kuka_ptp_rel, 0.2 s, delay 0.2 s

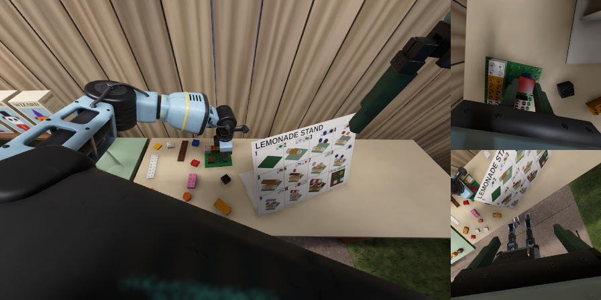R joints 128 33 -64 113 -58 116 -89, 337 -142 1252, 0 0 -100, 0 -100 0, 110. L joints 101 29 -108 84 -95 68 -8, 523 165 829, 0 0 -100, -91 -42 0, 31. Torso joints 466. Base. Head 20 52. Camera 145 26 1377, 58 21 -79, 34 -94 0

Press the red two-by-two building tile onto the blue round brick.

L: PTP_REL {A1 -0.27, A2 -0.23, A3 -0.05, A4 -0.34, A5 -0.13, A6 -0.20, A7 -0.03}
L: GRIP(0.0)
